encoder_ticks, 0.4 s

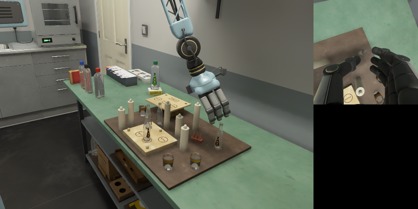R joints 34 67 -14 94 18 -4 81, 590 -588 175, 17 -43 -89, -73 -66 18, 28, tips 0 -26 176, 30 25 178, 0 24 178, -30 24 178. Torso joints 853. Base. Camera -187 -835 550, 76 51 -40, 57 -82 2
2431,2811,1889,3116,2258,2000,2964,28,0,-26,176,30,25,178,0,24,178,-30,24,178,853,0,0,2048

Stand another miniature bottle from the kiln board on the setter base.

2434,2835,1889,3089,2262,2003,2964,28,0,-26,176,30,24,178,0,24,178,-30,24,178,853,0,0,2048
